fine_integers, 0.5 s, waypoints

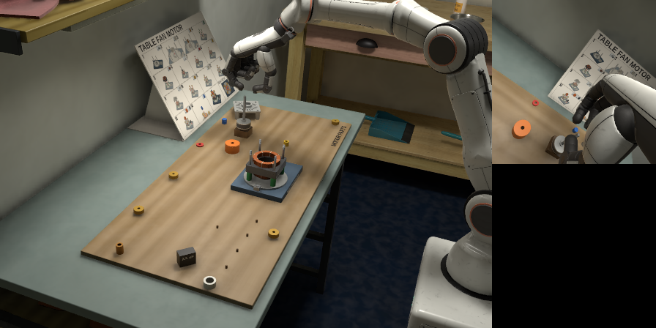R 738 -239 164, 4 1 -100, 100 4 4, 12, tips 25 42 155, 25 88 157, 9 62 106, -14 57 94, -30 55 84. Base. Camera 213 1103 766, 31 -81 -50, -92 -38 4
73839,-23911,16354,21641,22471,451,1200,2464,4155,15458,2510,8786,15700,926,6185,10586,-1368,5704,9389,-3023,5508,8439,0,0,0

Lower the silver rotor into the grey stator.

76062,-27250,16654,21594,22331,619,422,2453,4800,15307,2567,8176,15474,910,6184,10371,-1386,5705,9244,-3023,5609,8439,-17,-24,-5
